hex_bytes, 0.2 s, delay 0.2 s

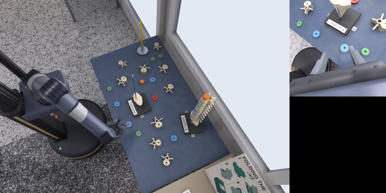R -183 1145 355, 17 81 56, 96 0 -29, 60. Base. Camera 1287, -3 91 42, 100 3 0

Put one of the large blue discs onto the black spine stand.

7898438CA8388557B5739800800800
